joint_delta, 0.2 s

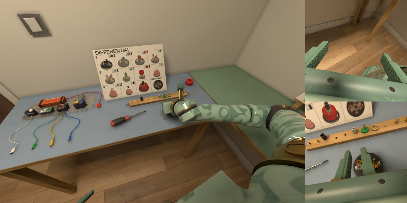R joints 37 61 -53 131 30 -90 -75, 506 -298 889, 80 -15 -58, -20 -98 -1, 20. L joints -16 44 -31 113 82 -19 126, 290 134 698, 45 -73 -52, -82 -57 9, 110. Torso joints 286. Base. Camera 160 -36 1323, 63 -32 -71, -45 -89 0

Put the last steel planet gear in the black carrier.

R557467505414554541430499 B500500500
